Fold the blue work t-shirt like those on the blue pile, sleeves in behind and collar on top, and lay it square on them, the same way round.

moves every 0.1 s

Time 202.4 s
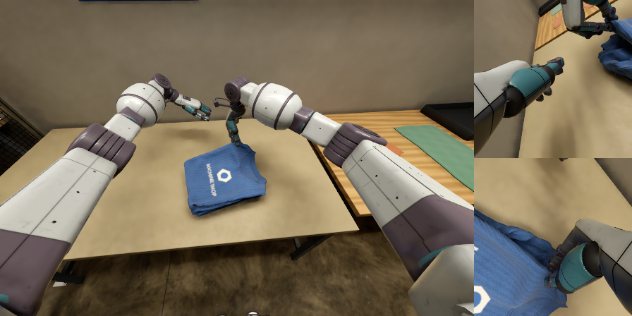C547 R498629397519581444474559577000t521544655i530563655m504563655e582576333 L444630439508600503404509474000t583382598i533400630m507395638e410572324 E495548

R497480491503502502500
R497481490503502501500
R497481489504502501500
R495481487505502502500
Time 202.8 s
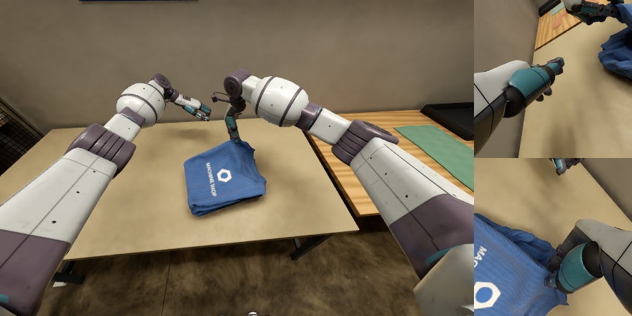C547 R497620393516584449475554581000t521544655i530563655m504564655e587574332 L444630439508600503404509474000t583382598i533400630m507395638e410572324 E495548

R494482485505501502500
R494482485505501502500
R494483485505502502500
R494485484505502501500
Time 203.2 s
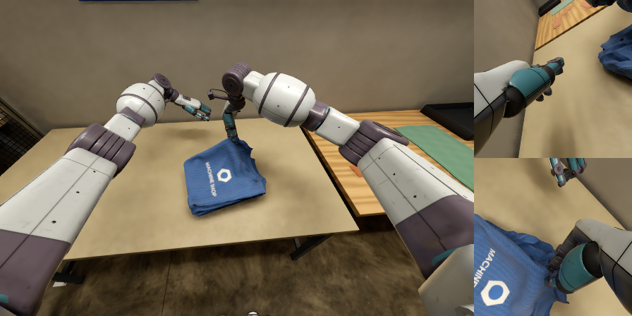C547 R494613387512589456476546586000t521544655i530563655m504564655e591573331 L444630439508600503404509474000t583382598i533400630m507395638e410572324 E495548

R494486483505502501500
R494486483506502502500
R493487482507502502500e510497497
R493487481508502502500
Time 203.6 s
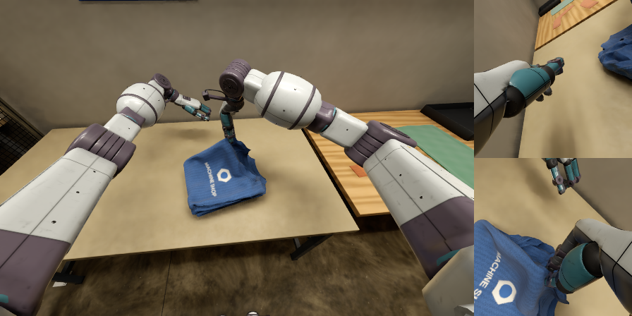C547 R491608380509593464478537590000t521544655i530563655m504564655e595573330 L444630439508600503404509474000t583382598i533400630m507395638e410572324 E495548

R493488482507503502500
R494491483507503502500
R494492484506502501500
R494493486505501501500
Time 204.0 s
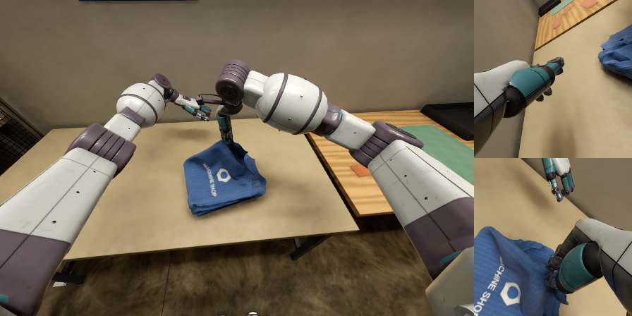C547 R488603373506597474480526594000t521544655i530563655m504564655e597573329 L444630439508600503404509474000t583382598i533400630m507395638e410572324 E495548

R495495489504501501500
R496497491503501501500
R498498495
R499499497
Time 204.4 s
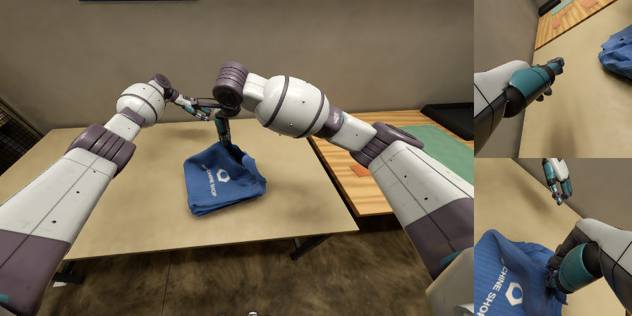C547 R486602370504598479481521596000t521544654i530563655m504564655e597573328 L444630439508600503404509474000t583382598i533400630m507395638e410572324 E495548

R499499499500500500500
hold
hold
hold
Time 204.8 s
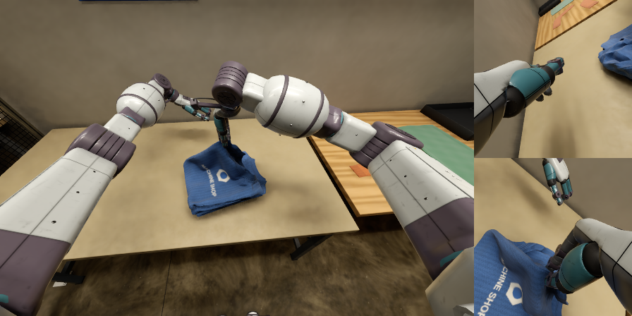C547 R486601369504598479481521596000t521544654i530563655m504564655e597573328 L444630439508600503404509474000t583382598i533400630m507395638e410572324 E495548

hold
hold
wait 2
L499500498500501500500i500504499m500504498
L499500495501502500500i499515492m500517492
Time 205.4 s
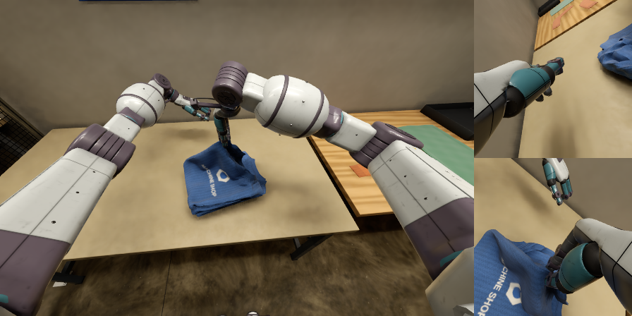C547 R486601369504598479481521596000t521544654i530563655m504564655e597573328 L444630439508600503404509474000t583382598i533403629m507398636e410572324 E495548

L498501490501504499500i499522485m500525484
R500500499501500500500 L497502485501506498500i500523479m500526477
L496501482502508498500i500512489m500513488
L496501480502508498500i500501499m500501498
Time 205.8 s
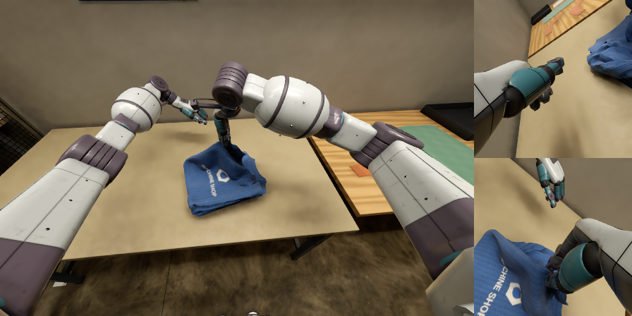C547 R486602369504598480481520596000t521544654i530563655m504564655e597573328 L443631433510599506402511484000t583382598i532427609m507425616e404577320 E495548

L496501479501509497500i500501499m500501498
L496501479501509497500t498499500m500502498
L496502480502509498500t495498499i500502498m500502497
L496502479502509498500t494497499i500502497m500502497
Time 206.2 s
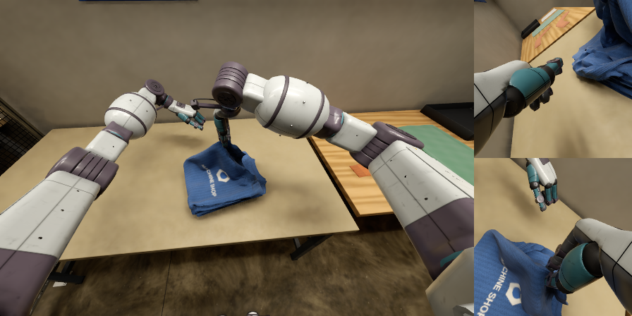C547 R486602369504598480481520596000t521544654i530563655m504564655e597573328 L441631424514599507401514497000t580381598i533428608m507426614e397583315 E495548

L495501479501509497500t493497499m500502497
L496501480501509497500t494497499m500502497
L497502482501508498500t506503501i500501499
L497502484501507498500m500501499e489504492
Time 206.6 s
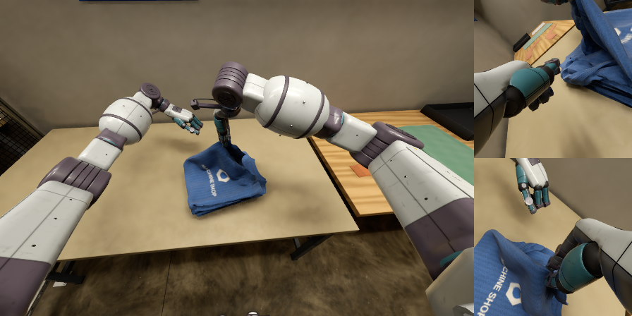C547 R486602369504598480481520596000t521544654i530563655m504564655e598573328 L440632416518598508402517509000t579380598i533429606m507428610e392587310 E495548

L498501488501505499500e492501494
L498500493500503499500e496500497
Lt501500500
hold
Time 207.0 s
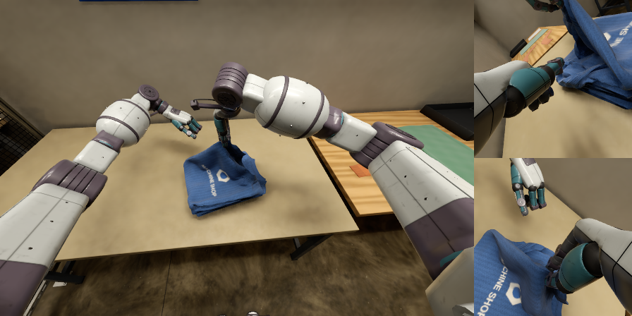C547 R486602369504598480481521596000t521544654i530563655m504564655e597573328 L439632413520598507403518513000t583382598i533430606m507428610e389588308 E495548

hold
hold
hold
R500500500
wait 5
Lt501501501i500500502
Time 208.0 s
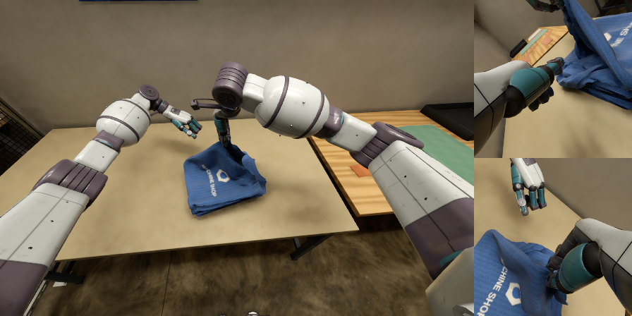C547 R486602369504598480481520596000t521544654i530563655m504564655e597573328 L439632413520598507403519513000t583382598i533430606m507428610e389588308 E495548

Lt512519513i499498520m500498508
Lt511556537i499482542m500486526
Lt482591551i499454544m499462539
Lt431608539i498448524m498459532
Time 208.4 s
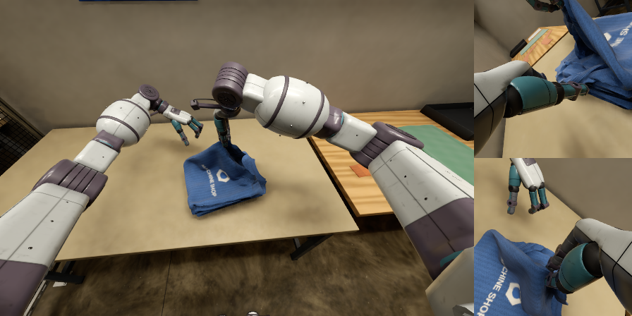C547 R486602369504598480481520596000t521544654i530563655m504564655e597573328 L439632413520598507403519513034t584454645i532396655m507403646e389588308 E495548

Lt434572520m498461515
Lt455540500m499479503
Lt485516496i499494498m500486500
Lt493508497
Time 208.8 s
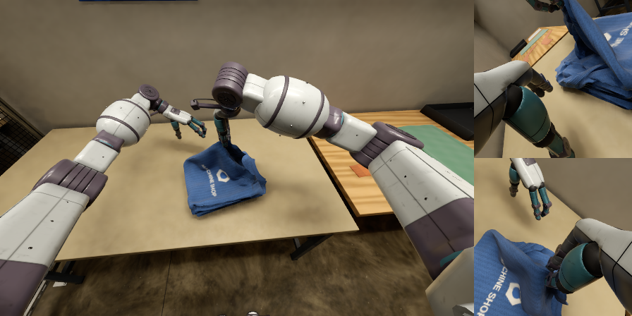C547 R486602369504598480481520596000t521544654i530563655m504564655e597573328 L439632413520598507403519513119t525512653i530372654m506372654e389588308 E495548

Lt496499500i500499500m500501501
L502500499500501500500t497493501i500506501m500507500
L505500498499502500500t499490501i500511501m500511500
L511500498498504499500t500489500i500511500m500511500
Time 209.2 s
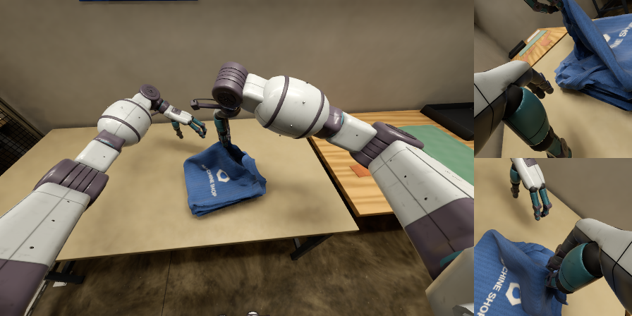C547 R486602369504598480481520596000t521544654i530563655m504564655e598573328 L441632413520598506403519515104t521504653i530380655m506380654e390588309 E495548

L517500497497506498500t500490500i500510500m500511500
L522501495496509497500t500490500i500510500m500511500
L527502493495510497500t500489500i500510500m500511500
L528503493495511497500t500489500i500510500m500510500
